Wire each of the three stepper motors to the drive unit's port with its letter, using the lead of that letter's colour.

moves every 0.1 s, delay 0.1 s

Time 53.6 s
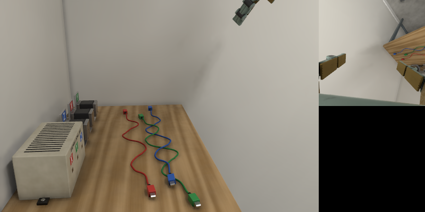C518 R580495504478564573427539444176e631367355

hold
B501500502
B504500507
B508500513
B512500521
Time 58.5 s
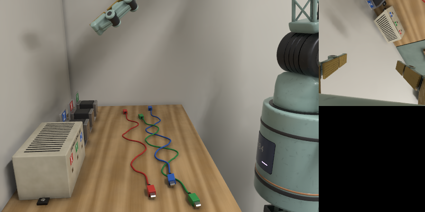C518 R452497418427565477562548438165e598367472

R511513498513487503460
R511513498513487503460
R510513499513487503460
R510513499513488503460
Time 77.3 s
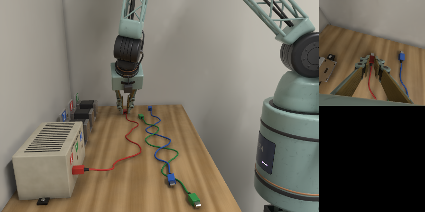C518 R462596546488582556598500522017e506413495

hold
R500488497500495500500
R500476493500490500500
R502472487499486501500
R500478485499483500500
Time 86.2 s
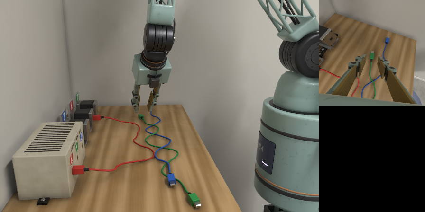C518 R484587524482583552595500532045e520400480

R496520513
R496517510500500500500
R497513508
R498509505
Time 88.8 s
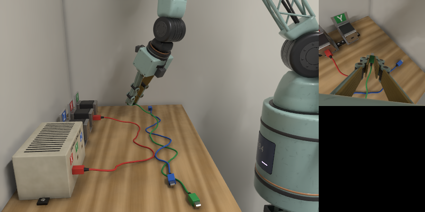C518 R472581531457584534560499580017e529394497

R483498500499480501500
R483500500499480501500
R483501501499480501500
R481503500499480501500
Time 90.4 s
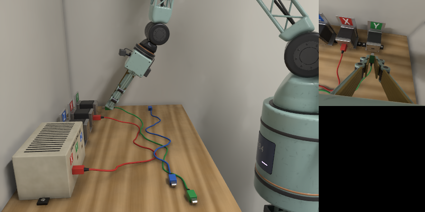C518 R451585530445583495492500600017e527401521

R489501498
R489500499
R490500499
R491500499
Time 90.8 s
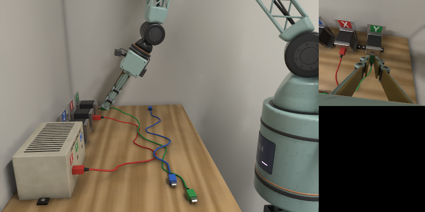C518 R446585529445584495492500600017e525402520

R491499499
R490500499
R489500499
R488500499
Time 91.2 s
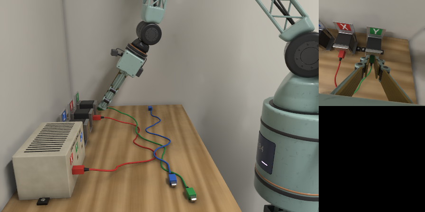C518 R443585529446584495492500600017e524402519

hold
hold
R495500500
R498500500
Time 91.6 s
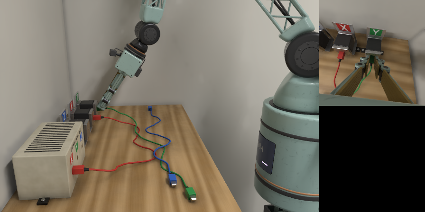C518 R442585529446584496492500600017e524403518

R500500500
R502500500
hold
hold
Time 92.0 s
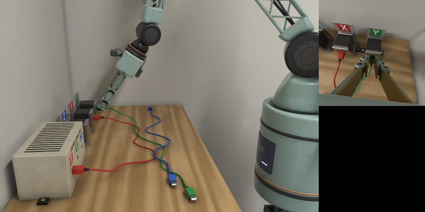C518 R442586529445583495492500600017e523403519

R500500500
hold
hold
hold
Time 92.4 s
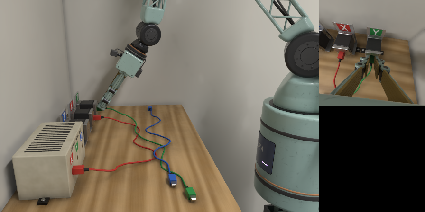C518 R442585529445583495492500600017e523403519

R500500500500500500518
hold
hold
hold
R504495498500500500510
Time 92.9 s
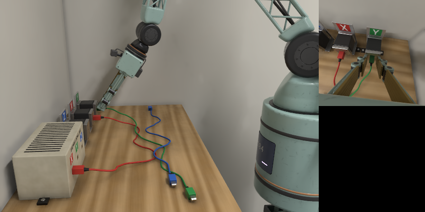C518 R442586529445583495492500600035e523403519

R515483492
R525474482500498500500
R531474470500492500500
R532481461500487499500
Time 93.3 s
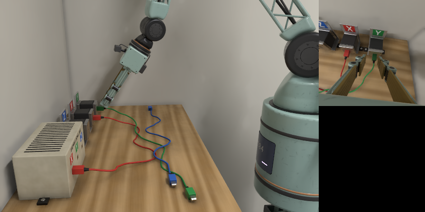C518 R448579525444583495491500600045e530397516

R534486456500483499500
R533490453499481499500
R531494452498480499500
R529495452498479498500
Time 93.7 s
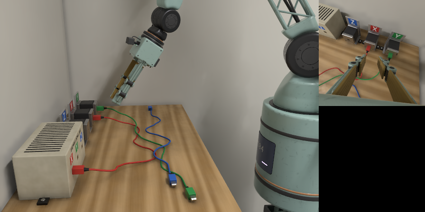C518 R462572508447583485470498595045e540389509

R528497454498478498500
R527499454498478499500
R526500456498479499500
R525500456498479499500
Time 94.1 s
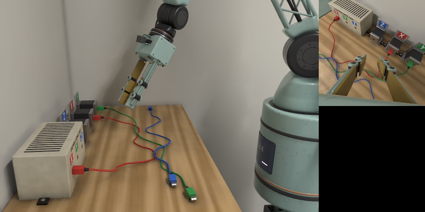C518 R474570488454584470444498583045e544386504

R525501456498478499500
R524502457499478499500
R524503457499479498500
R524504457498479498500
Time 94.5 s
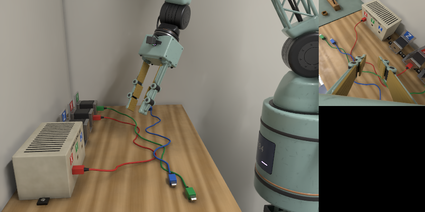C518 R484570470465584459422498563045e544385498

R523505457498479499500
R523505457498479499500
R524505455499479499500
R524506455499479499500
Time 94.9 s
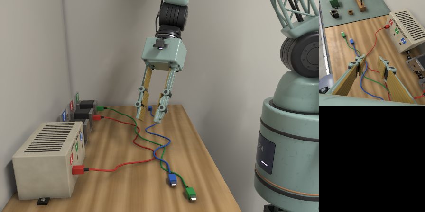C518 R494571452479584451407499538045e541386490

R525508453499479499500
R525509452498479499500
R525511450498480499500
R525513450499481499500
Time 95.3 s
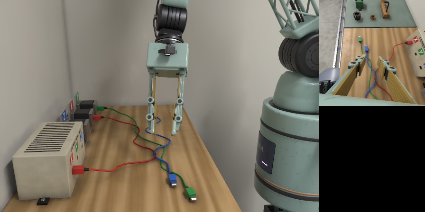C518 R504574432495585447400499509045e537388478

R524517450499482500500
R521520455498485500500
R515521464498491499500
R509517476
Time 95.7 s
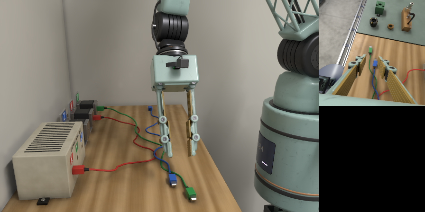C518 R514581412508585448401500484045e531393461

R504509489
R501503498
hold
hold
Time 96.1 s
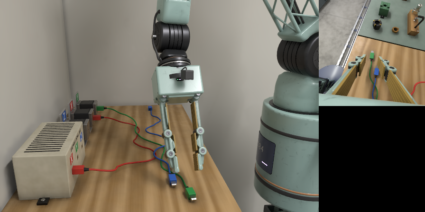C518 R516586406511585448402500481045e526398455

hold
R501509494500499500485
R503518488
R503521486
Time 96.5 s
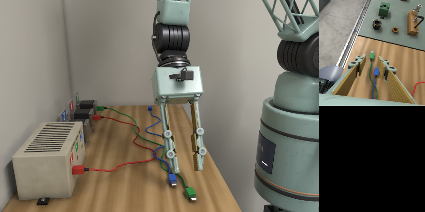C518 R516587405511584447402500480045e525399454

R503517489
R502513492
R501511494
R501505497
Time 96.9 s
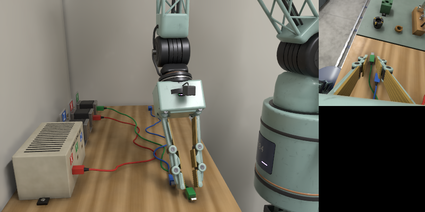C518 R517595400511584448402501480030e518406447

hold
hold
R500500500500500501470
hold
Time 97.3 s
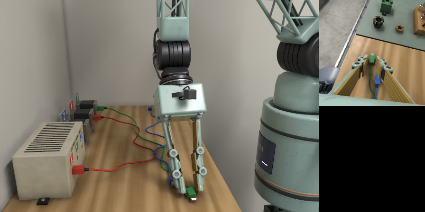C518 R518596399511584448402500480030e517407446

R500500500
hold
hold
hold
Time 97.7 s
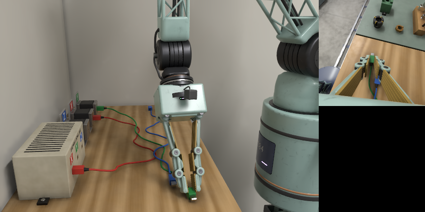C518 R518596399511585448402500480017e517407446

hold
hold
R496487502501504500500
R492475504502508500500
R488471507503513500500
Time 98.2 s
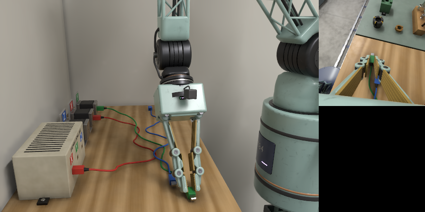C518 R517595399510585448402500482017e519405447

R482477507503517500500
R480483509503519500500
R480486510502519501500
R479490510502519501500
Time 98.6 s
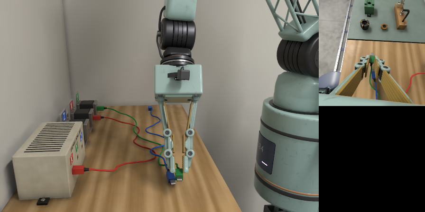C518 R510584402498587450400501505017e532395451

R479491510502519500500
R479493510502519500500
R479494510502519501500
R479495510502520501500
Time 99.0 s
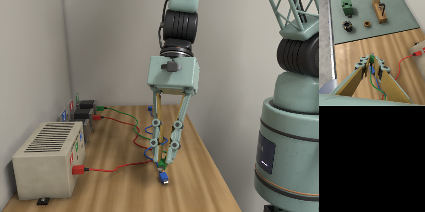C518 R502580407486588454405501532017e537391453

R479496509501520501500
R479497509501519501500
R479498509501519501500
R479498508500520501500
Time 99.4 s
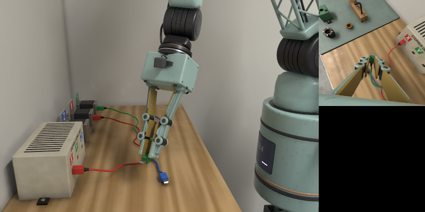C518 R493579411474588461418501557017e540389453

R478499508500520502500
R478499509500519502500
R478500509500519502500
R478502509500520503500
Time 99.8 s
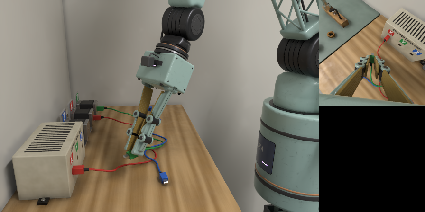C518 R484578415463588469438501578017e541389451

R477503509500520503500
R476504509501519503500
R475505509501519503500
R474507507501520503500
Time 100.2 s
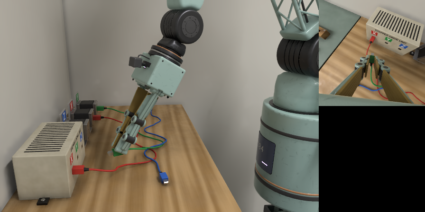C518 R474579419454586480462501592017e539391447

R474510507501519502500
R474513505501515502500
R477514503501510502500
R487509501501505502500
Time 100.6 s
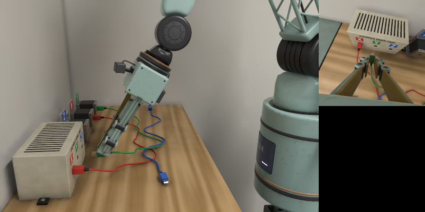C518 R463583422449586492487501599017e533396441

R495503500
hold
hold
hold
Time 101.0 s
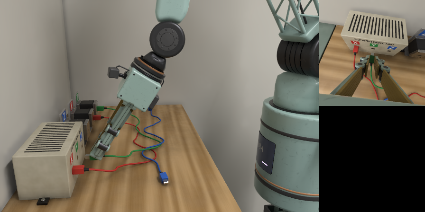C518 R460585422447585496491500600017e530399438

hold
R495500499
R491500499
R489500499
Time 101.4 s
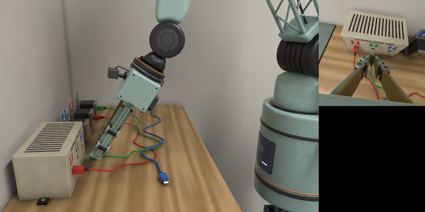C518 R459585422447585495491500600017e530399438

R490500499
R491499499
R491500499
R491499499
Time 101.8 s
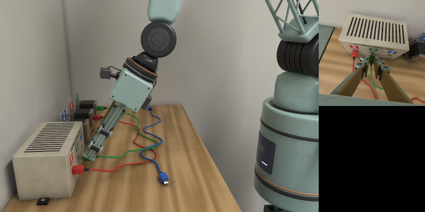C518 R454585422447585496491500600017e529400439

R489500499
R488500499
R487500498
R488501498
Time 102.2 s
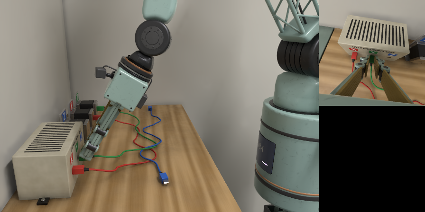C518 R452585421449586496491500600017e528400440

hold
R492500499499500503500
hold
hold
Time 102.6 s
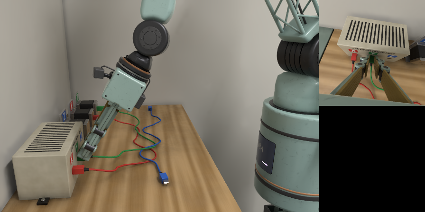C518 R451585421448585496491500600017e528400440

R495500499
R498500500
R500500500
R502500500
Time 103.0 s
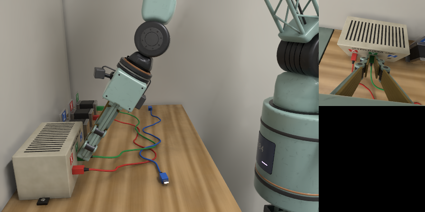C518 R451585421447585495491500600017e528401440

hold
hold
R500500500
hold
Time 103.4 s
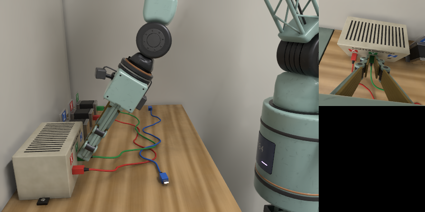C518 R451585421447584495491500600017e528401439

hold
hold
R500500500500500500518
hold
hold
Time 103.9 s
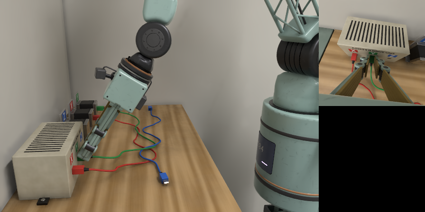C518 R451585421447584495492500600021e528401439

hold
R503496500500499500510
R511485501500495500500
R517477502500491500500
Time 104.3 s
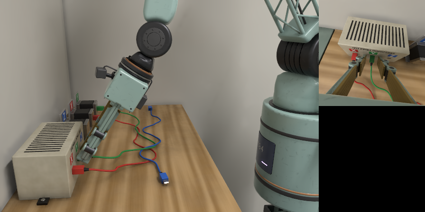C518 R452584421447584495490500600045e528400439

R519478503500487500500
R516485502500483499500
R516488502500482499500
R516489503499482499500
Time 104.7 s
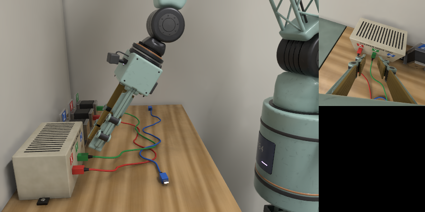C518 R460576422449584485470499595045e536393447

R517492503499482499500
R517494504499482499500
R517495502499481500500
R518496502499481499500
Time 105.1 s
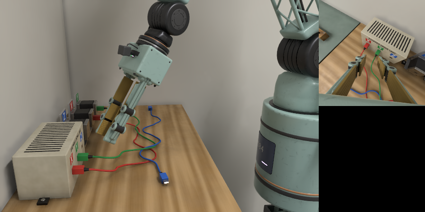C518 R467572423454584472446499584045e540388456

R519497503500481499500
R519499503500480499500
R518500502499480499500
R518501503499480499500
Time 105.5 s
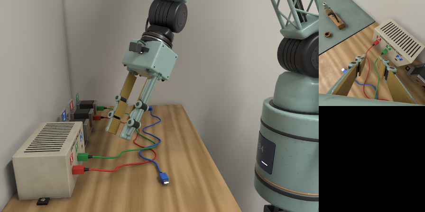C518 R475571424464584460425499566045e541387464

R519502503499480499500
R518503502499480499500
R518505501499480499500
R519506501500480499500
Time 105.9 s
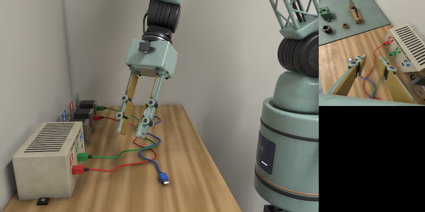C518 R483571426476584451409499542045e539387470

R519507501500480499500
R519508501500480499500
R518510500499480499500
R517512498500480499500
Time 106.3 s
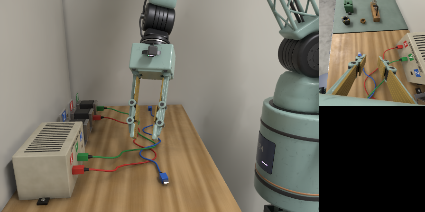C518 R491574426491584447401499514045e535390474

R517514497500481499500
R516517495500481499500
R513520493500483499500
R510521492500487499500
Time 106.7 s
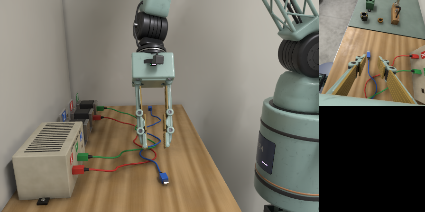C518 R498580425507584446401499486045e527395473

R507515493500492499500
R502507497
hold
hold
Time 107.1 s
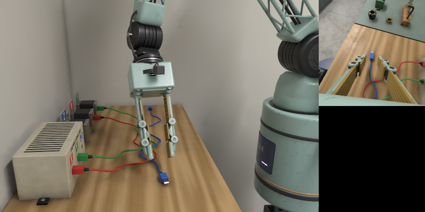C518 R500586422514584448403500476045e519401470

R501501499500500500485
R502509494
R503517489
R503521487
R503518488500500501500
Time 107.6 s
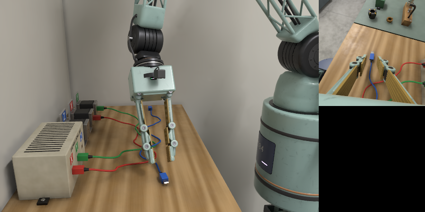C518 R501589420514584448403501476034e516403468

R502514491500500501500
R501510494
R501505497
hold
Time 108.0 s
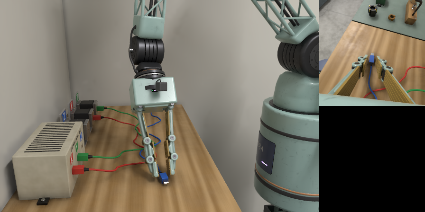C518 R502596416514584448403500475030e511408463

hold
R500499500500500500470
R500500500
hold
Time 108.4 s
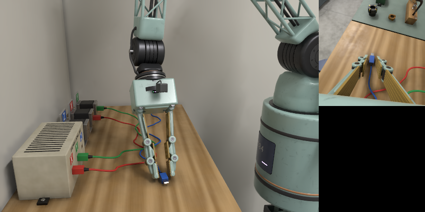C518 R502596416513584448403500475030e511409463

hold
hold
hold
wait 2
R498488502500505500500
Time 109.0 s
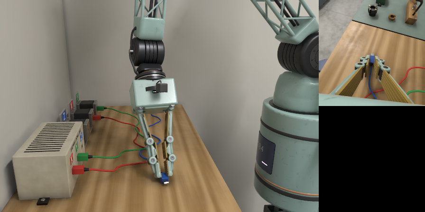C518 R502596416513584448403500475017e511409463

R495477503500510500500
R493473506501514500500
R490479507501517500500
R487484509500519500500
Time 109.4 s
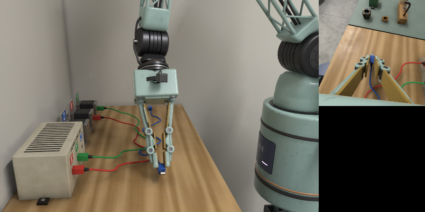C518 R500589417506584447401500488017e519402465

R486486510500519501500
R485489510501519500500
R486491510501519500500
R485493510502520500500
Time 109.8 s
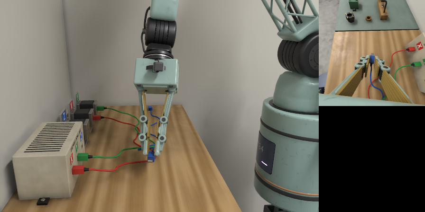C518 R494582421492585447401501516017e526396469

R484494510502520500500
R485494509502519500500
R484496510501519501500
R484497510501519501500
